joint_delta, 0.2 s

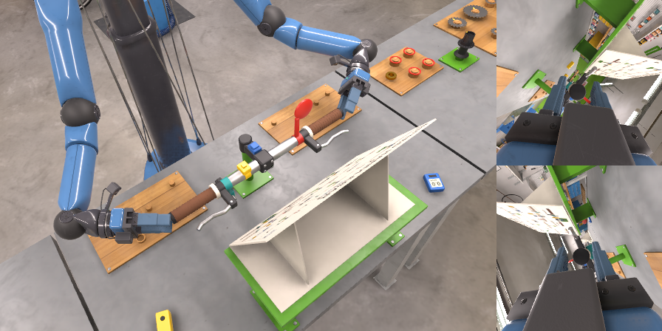R joints 30 33 53 82 -85 9, 677 -302 170, 55 82 -15, -26 0 -97, 45. L joints 29 36 53 73 -89 25, 680 305 167, 48 -83 -29, 50 0 86, 45. Torso joints 759. Base. Camera 1191 -371 973, -52 33 -79, 60 80 -6

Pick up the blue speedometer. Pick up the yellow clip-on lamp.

R500500501500500500500 L500501498500500499500 B500500500
